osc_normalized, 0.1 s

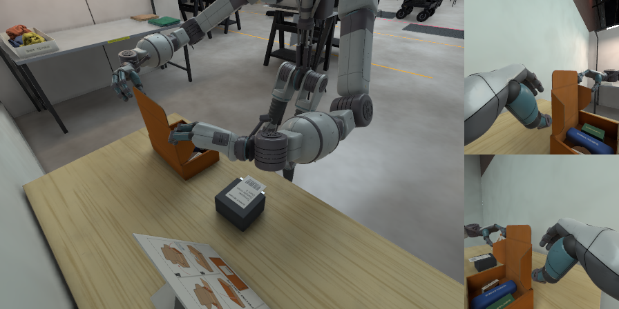R 780 -188 220, 9 80 -59, 72 36 59, 66, tips 21 15 153, 30 101 154, 6 102 155. L 778 196 220, 12 -80 -59, -72 34 -60, 66, tips 21 -15 153, 30 -101 154, 6 -101 155. Base. Camera 1031 682 643, -48 -56 -67, -75 66 -2

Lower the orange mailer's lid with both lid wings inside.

[0.019, 0.062, -0.001, 0.000, 0.000, 0.000, -0.12, 0.000, 0.000, 0.000, 0.000, 0.000, 0.000, 0.000, 0.000, 0.000, 0.016, -0.061, 0.000, 0.000, 0.000, 0.000, -0.12, 0.000, 0.000, 0.000, 0.000, 0.000, 0.000, 0.000, 0.000, 0.000, 0.000, 0.000, 0.000]
